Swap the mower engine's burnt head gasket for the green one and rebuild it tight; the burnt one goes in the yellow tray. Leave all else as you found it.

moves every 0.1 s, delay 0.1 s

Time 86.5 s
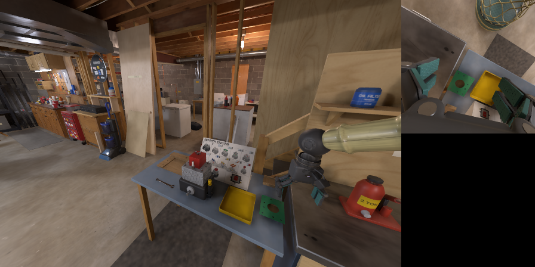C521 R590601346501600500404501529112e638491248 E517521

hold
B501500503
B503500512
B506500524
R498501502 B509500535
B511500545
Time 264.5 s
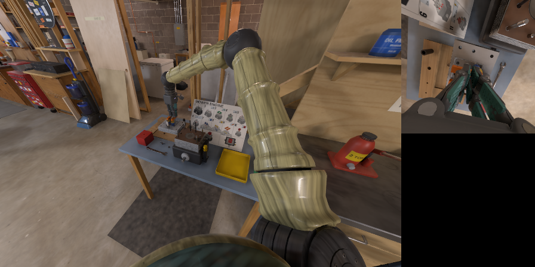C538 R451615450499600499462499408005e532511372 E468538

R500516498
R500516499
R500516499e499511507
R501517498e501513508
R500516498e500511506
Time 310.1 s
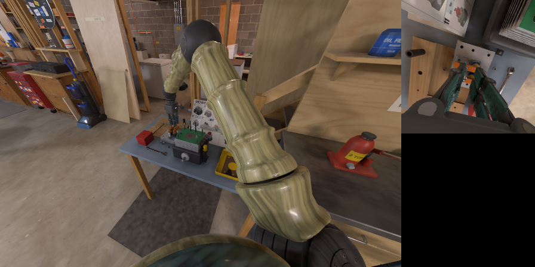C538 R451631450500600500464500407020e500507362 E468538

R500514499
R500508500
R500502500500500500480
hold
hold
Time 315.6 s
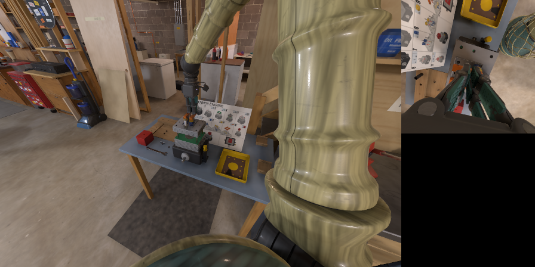C538 R487585412500600499463499407005e533462323 E468538

hold
hold
hold
hold
hold
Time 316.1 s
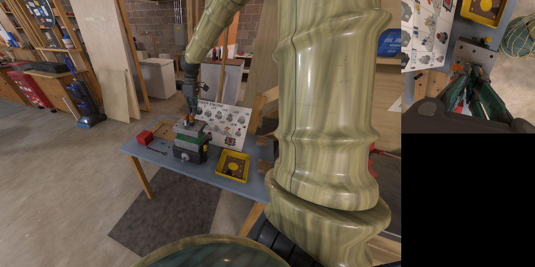C538 R487585412500600498463499407005e533462322 E468538

R500495500
R500496500
R500497500
R499498499
hold
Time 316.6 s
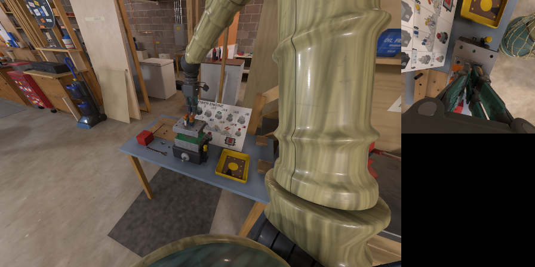C538 R487585412500600498463498407005e533462323 E468538

R499497498
R500497498
hold
R501496499
R501495500
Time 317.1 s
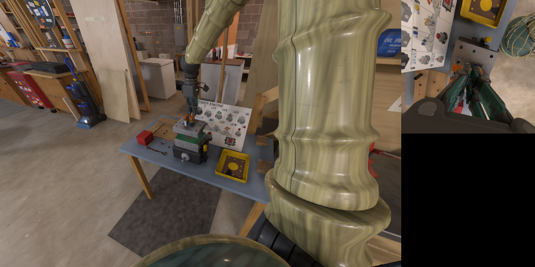C538 R487586412500600498463499407005e533462323 E468538

R500496500
R499497500500500501500
R499497500
R499497499
hold
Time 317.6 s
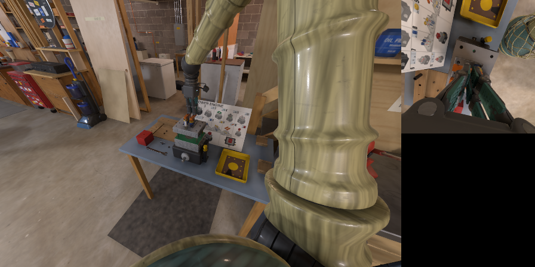C538 R487586412500600498463498407005e534462323 E468538

R500496498
hold
hold
hold
R499496499
R499498499
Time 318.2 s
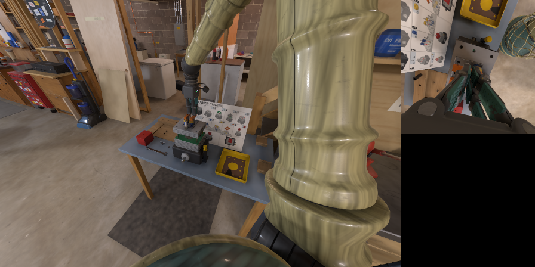C538 R487587412500600498463498407005e533462323 E468538

R500500499
R500501499
R500500499
R500500499
R500500499
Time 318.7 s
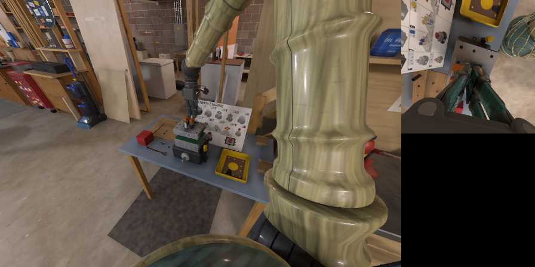C538 R487589412500600498463498407005e533463325 E468538

R500500499
R500500499
R500501499
R500501499
R499500499
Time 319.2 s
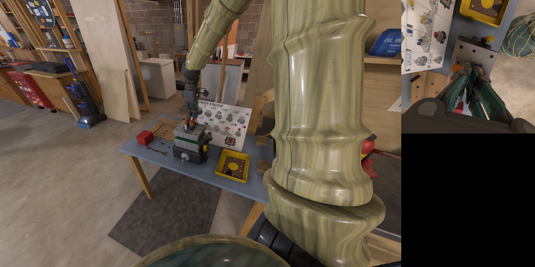C538 R487592412499600498463498407005e533464326 E468538

R499500499
R500501499
R500501499
R500500499
R500500499
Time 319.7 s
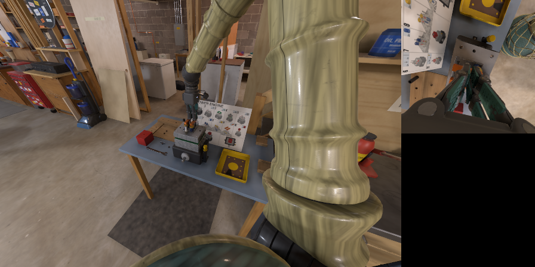C538 R487595412500600498463498407005e532465327 E468538

R500501499
R500501499
R500500499
R499499499
R499499500
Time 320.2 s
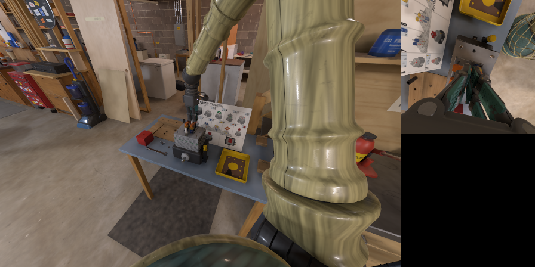C538 R487597412499600498463498407005e532466329 E468538

R500496500
hold
hold
hold
hold
hold
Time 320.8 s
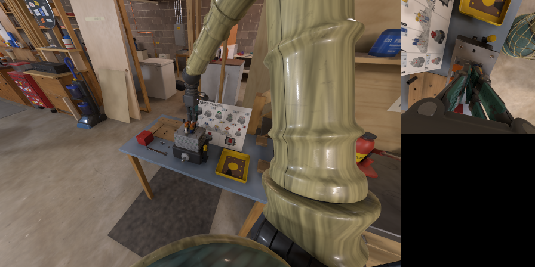C538 R487597412499600498463498407005e532465329 E468538

R499498500
R499503500500500500514
hold
hold
hold
hold
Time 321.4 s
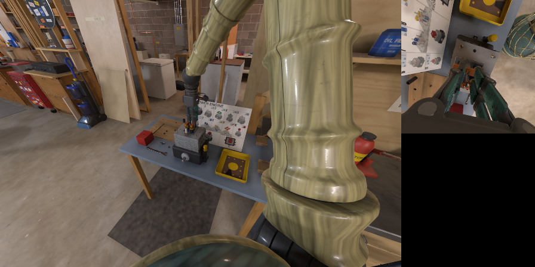C538 R487598412499600498463498407020e531466329 E468538

hold
hold
hold
hold
hold
hold
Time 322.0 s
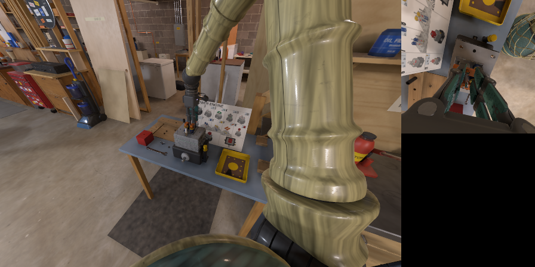C538 R487598412499600498463498407020e531466329 E468538

hold
R500499499
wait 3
R496483505500500500516
R491468512
R480476526501500500500
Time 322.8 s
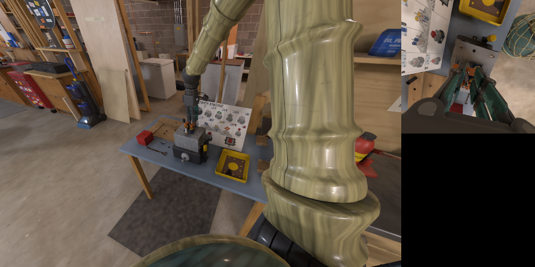C538 R487596413499600498463498407022e532465328 E468538

R470496539
R466517546500500499500
R468529544
R472536538501500500500
R474540535
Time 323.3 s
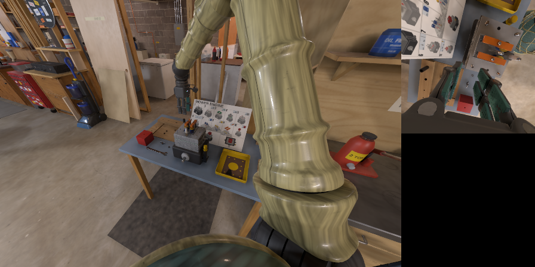C538 R474594430500600498463498407036e521476341 E468538

R475543534
R476545534
R476545533502500500500
R476545533
R476545532
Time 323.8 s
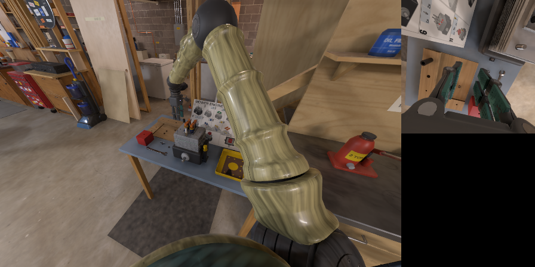C538 R458618451501600499463499407036e507500360 E468538

R477546533
R477546533
R476546531502500500500
R479544527
R483540522
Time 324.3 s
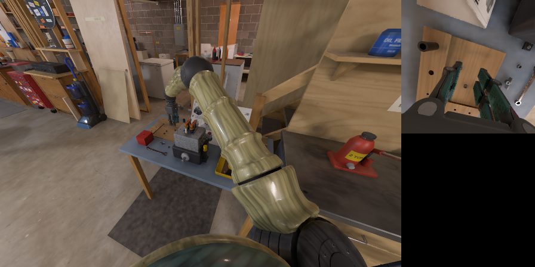C538 R447640467501600499463499407036e495532373 E468538

R491525513
hold
R500499500
hold
R500503500500500500485
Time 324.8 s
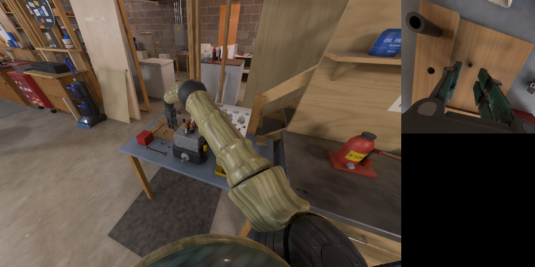C538 R441654475501600500463501407036e491549377 E468538

R500512500
R500519499
R500518499
R499512500
R500505500
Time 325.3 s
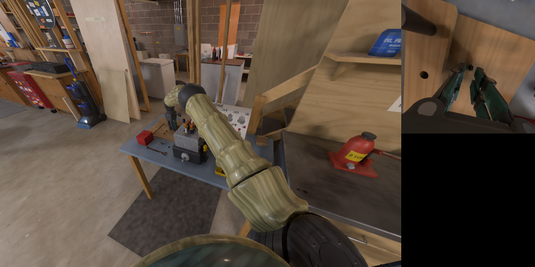C538 R441660475501600500463500407021e491553378 E468538

R500500500501500501479
hold
hold
hold
hold
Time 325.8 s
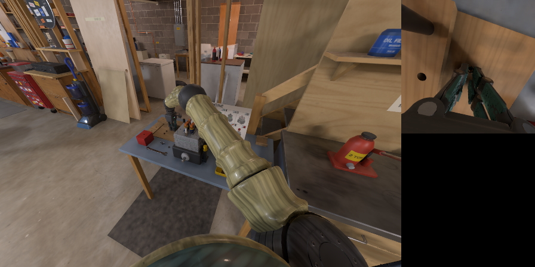C538 R441662475500600501463501407012e491553378 E468538

hold
R503481493
R508463486500499500500
R513453477500497500500
R517456469499497499500
R518457468499497499500
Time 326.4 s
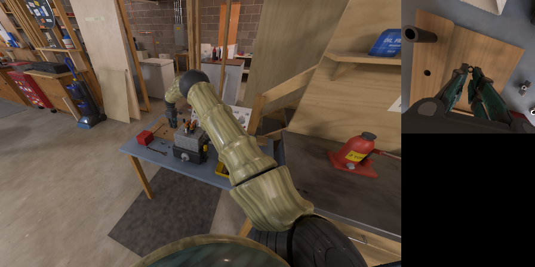C538 R444649470499600502465501406012e495536375 E468538

R518458468499496499500
R518457468499496500500
R518457467499497500500e516450475
R518457467499497499500
R518458467499496499500
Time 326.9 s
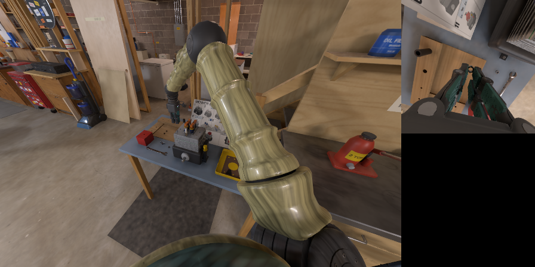C538 R454626452499600502471501404012e504504362 E468538

R520461465499496499500
R522465463499496499500
R521474463499496500500
R518486466499496500500
R512502479
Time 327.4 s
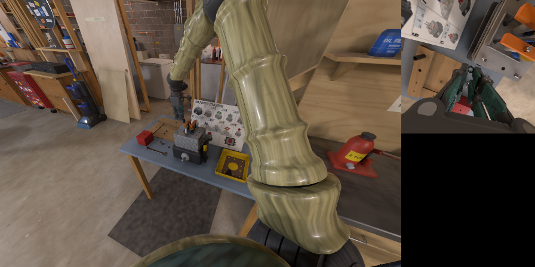C538 R465607433500600502478502402012e516482346 E468538

R505514493499499499500
R500513500
hold
hold
hold
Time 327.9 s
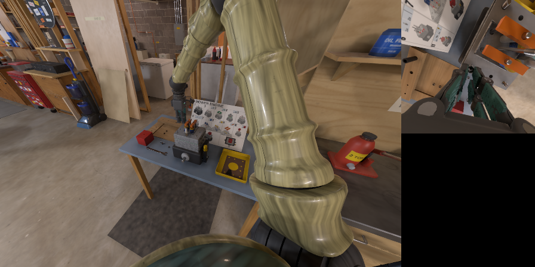C538 R469610427500600500481501402012e518480344 E468538

hold
hold
R500501500
R500502500
R499504500
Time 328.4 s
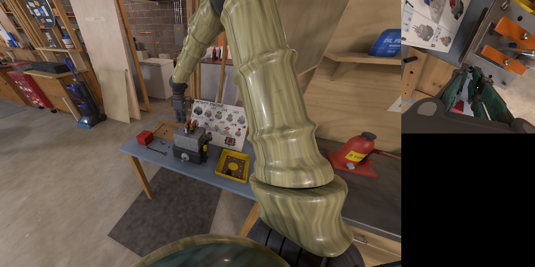C538 R469610427500600501481501402012e518480345 E468538

R500505500
R500506500
R500505500
R500505500
R500504500
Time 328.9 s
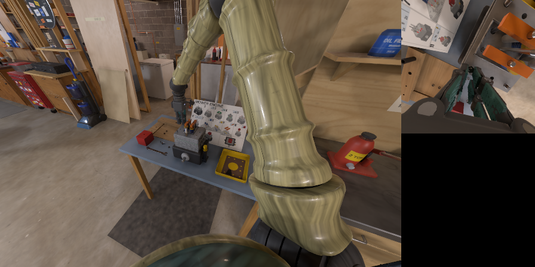C538 R469613427500600501481501402012e517481346 E468538

R500500500
hold
hold
hold
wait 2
R502500504500525500500
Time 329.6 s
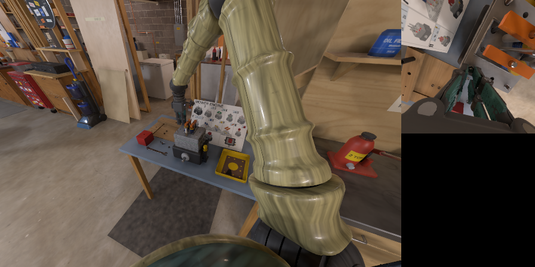C538 R469613427500600501480501402012e517481346 E468538

R504500507500550500500
R505500507500558500500
R506500505501557499500
R507500504501553499500
R506499502500540499510
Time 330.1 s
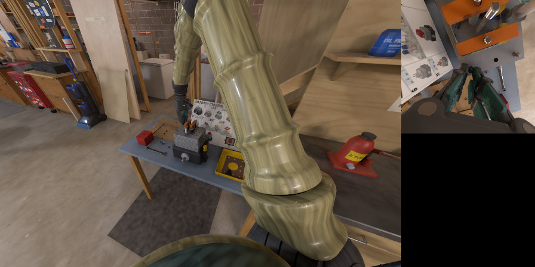C538 R471613430499600500411500455012e503481341 E468538

R501500500500501499500
R496500498501462499500
R494499496501444499500
R494499494500441499500e534497513
R495500493500441500500e536499513
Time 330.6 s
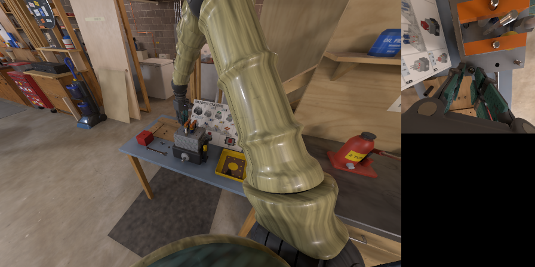C538 R470613430500600501426501433022e506481342 E468538

R497500492500441500500e539501514
R499500492500442500500
R501500492500443500500
R501500493500450500500
R502500494500460500487
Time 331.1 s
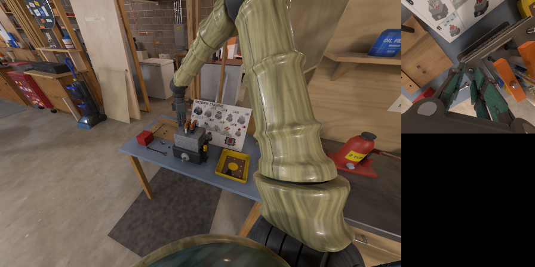C538 R469613426500600501528501404022e527482350 E468538

R501500496500478500500
R500500499500498500500
R498500503500524500500
R497500506500547500500
R497500508500557500496
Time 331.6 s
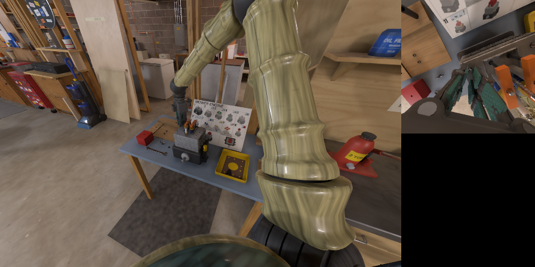C538 R469613425500600501539501408012e532483351 E468538

R499500509500559500500
R501499509501559500500
R503499508501559500500
R504499508501560499500
R505499507501558499500
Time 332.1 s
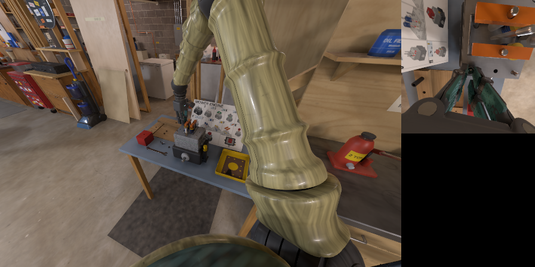C538 R470614429499600500444499417012e511481344 E468538

R505499505501551499500
R504499504501537499510
R500499502501499499509e494500497
R495499500501462499500
R494499498501445500500
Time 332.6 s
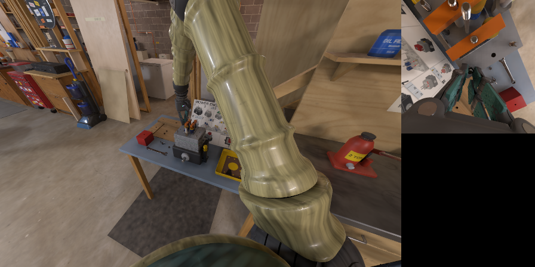C538 R472614430500600500408500461012e499482339 E468538

R494499496501441500500
R495500494500441500500
R496500492500441500500
R499500491500441500500
R501499492500443500500
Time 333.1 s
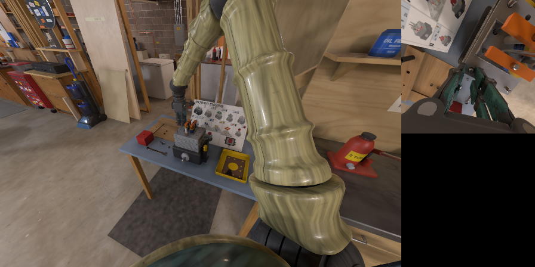C538 R469614427501600501495501400021e518481347 E468538

R502499494500450501500
R502500494499460500488
R501501496500478500500
R500500499500498500500
R498500503500524500500
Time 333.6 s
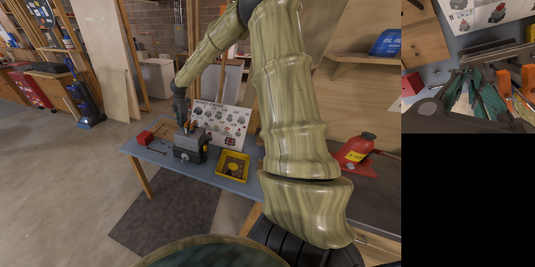C538 R469614424500600501561501421014e535484353 E468538

R497500506500547500500
R497500508500557500495
R499500509500559500500e455494483
R501500509501559500500
R503500508501559499500
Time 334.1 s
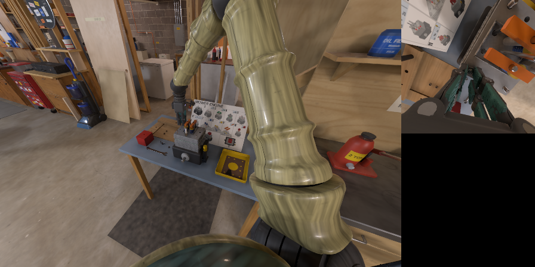C538 R469614428500600499474499403014e519482347 E468538

R504499508501560499500
R505499507501558499500
R505499505501551499500
R505499504501541499500
R503499503502524499500
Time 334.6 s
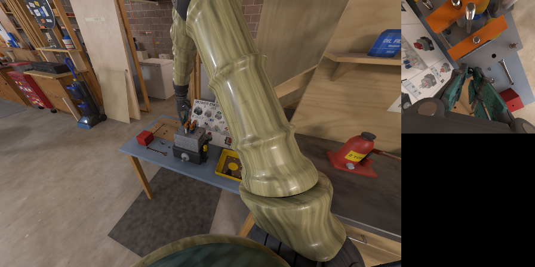C538 R472614430500600499404500472014e499482340 E468538

hold
hold
R497499501500476500510
R493499500500451500508
R493500498501442500500
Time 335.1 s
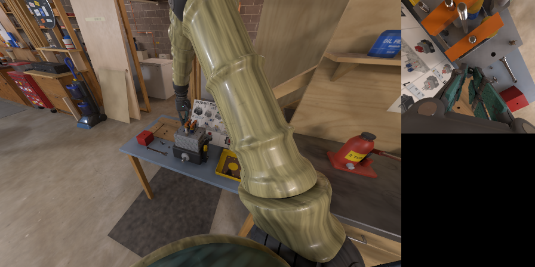C538 R472614430501600500404501472014e498482339 E468538

R495500495501441500500
R495499493500441500500e537499513
R497499492500442500500
R499500492500442500500
R501500492500443500500
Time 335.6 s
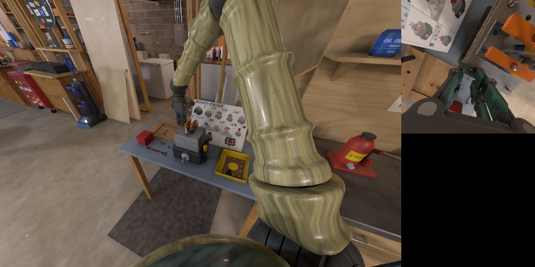C538 R469614427500600501495501400022e518481346 E468538

R502500493500450500500
R502500494500460500488
R501500496499477500500
R500500499499497500500
R497500504500524500495
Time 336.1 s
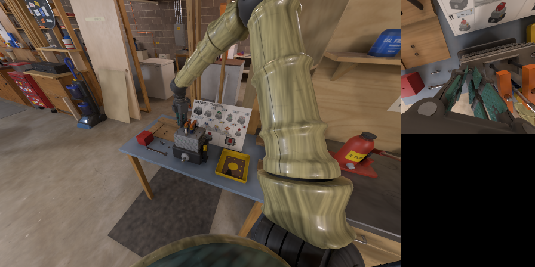C538 R470614424500600500561500421014e535484353 E468538

R496500506500547500500
R496499508501558500495
R498499509501560500500
R500499509501560500500
R502499509501560500500
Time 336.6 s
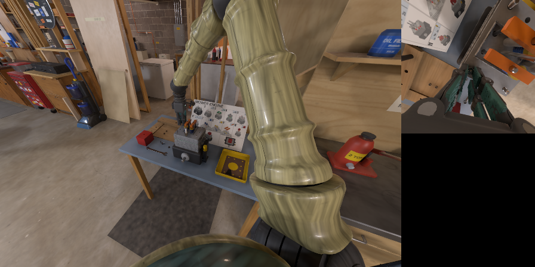C538 R469614427500600500486500401012e520482348 E468538

R503499509501560499500
R504499508501558499500
R505498507502552499500
R504498505502538499510
R499498503502500499509e493500497
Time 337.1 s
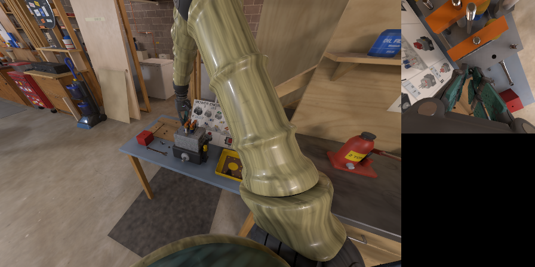C538 R472614430500600499406500465012e500482340 E468538

R495499501501462500500e518497507
R494500497501445500500e532497512
R495500495501442500500e537497513
R495499493500442499500e539499514
R496500492500441499500e540501515
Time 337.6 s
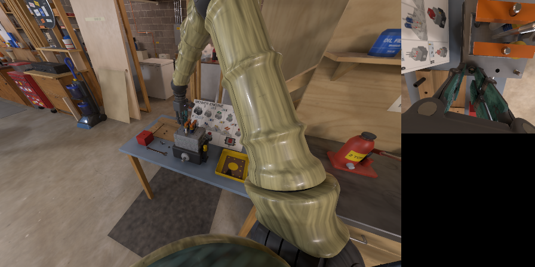C538 R469614429500600501452501412021e509481344 E468538

R499500492500442500500e541503514
R501500492500443500500e541505514
R502499493500450500500e537506513
R502500494499460500488e530506511
R501500496499477500500
